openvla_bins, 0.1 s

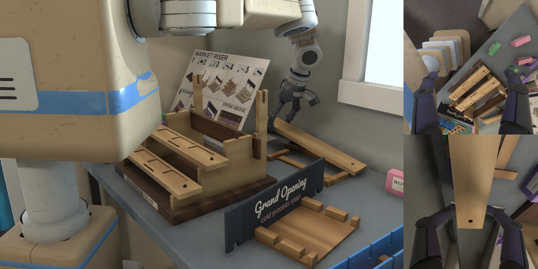R 236 -32 1142, -20 79 58, -77 24 -59, 53, tips 0 -34 146, 0 35 146. L -322 -165 912, 3 94 33, 20 -33 92, 126, tips 0 75 146, 0 -74 147. Base. Camera 436, -4 -94 -33

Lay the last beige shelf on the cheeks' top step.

130 121 123 128 128 128 76 128 128 128 128 128 128 128 128 128 128 128 128 255 128 128 128 128 128 128 128 128 128
